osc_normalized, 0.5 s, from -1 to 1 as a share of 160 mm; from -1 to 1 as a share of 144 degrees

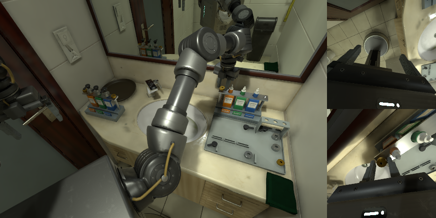R 311 -804 160, 0 -1 -100, -98 -18 0, 34. L 387 -22 343, 0 0 -100, 0 -100 0, 110. Base. Camera -101 -212 690, 62 -33 -71, -54 -84 -9

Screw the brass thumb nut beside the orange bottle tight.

[0.000, -0.002, 0.001, 0.002, 0.000, 0.334, 0.38, 0.000, 0.000, 0.000, 0.000, 0.000, 0.000, -1.00, 0.000, 0.000, 0.000]
